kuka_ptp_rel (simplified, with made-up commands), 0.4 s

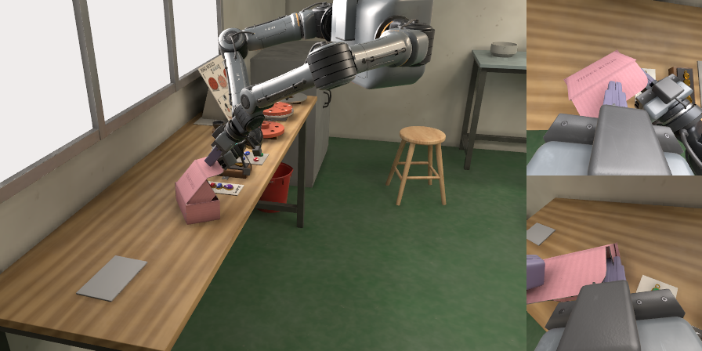R joints 81 18 -130 97 -14 -73 144, 574 -82 95, 89 -4 -46, -6 -100 -3, 1. L joints 92 27 -117 102 -27 -23 112, 554 -3 164, 47 -44 -77, -68 -73 0, 0. Torso joints 495. Base. Camera 916 1377 767, -33 -85 -42, -93 37 -1

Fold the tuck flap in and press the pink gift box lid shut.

R: PTP_REL {A1 -0.08, A2 0.06, A3 0.16, A4 0.01, A5 -0.13, A6 -0.02, A7 -0.08}
R: GRIP(19.9)
L: PTP_REL {A1 -0.12, A2 -0.04, A3 -0.02, A4 -0.02, A5 0.08, A6 -0.09, A7 -0.05}
L: GRIP(4.8)
